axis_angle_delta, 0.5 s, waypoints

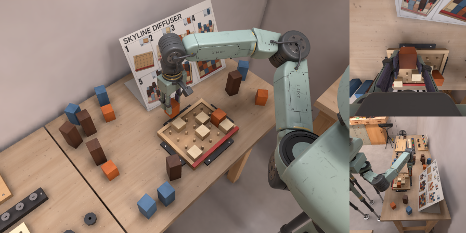R 655 89 982, 1 0 -100, 8 -100 0, 39. Base. Camera 168 457 1749, 46 -36 -81, -62 -79 0

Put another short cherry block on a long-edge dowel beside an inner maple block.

position: -3.2 -8.0 -0.6; rotation: -0.49 0.81 0.33 0.6; gripper: 3.0
base: 0.0 0.0 0.0
